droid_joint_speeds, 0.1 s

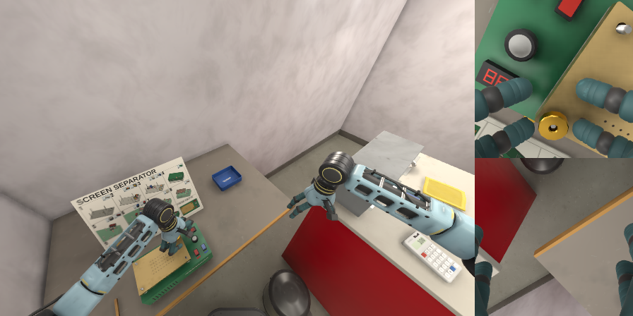R joints 47 61 -56 116 70 -94 -42, 418 -257 255, 0 0 -100, 0 100 0, 112, tips 19 -66 131, 19 66 131, -19 66 131, -19 -66 131. L joints 1 31 -22 106 35 -93 5, 376 225 97, -4 -9 -100, -93 37 0, 29, tips 18 22 109, 19 -23 109, -19 -23 109, -19 23 109. Torso joints 920. Base. Head 0 43. Camera 136 0 776, 73 0 -68, 0 -100 0

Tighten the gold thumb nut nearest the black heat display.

[0.00, 0.00, 0.00, 0.00, 0.00, 0.00, 0.00, 0.00, 0.000, 0.000, 0.000, 0.000, 0.000, 0.000, 0.000, 0.000, 0.000, 0.000, 0.000, 0.000, -0.17, -0.47, 0.36, 0.01, -0.54, -0.02, 1.60, 0.74, 0.000, 0.000, 0.000, 0.000, 0.000, 0.000, 0.000, 0.000, 0.000, 0.000, 0.000, 0.000, 0.000, 0.000, 0.000, 0.00, 0.00, 0.00]
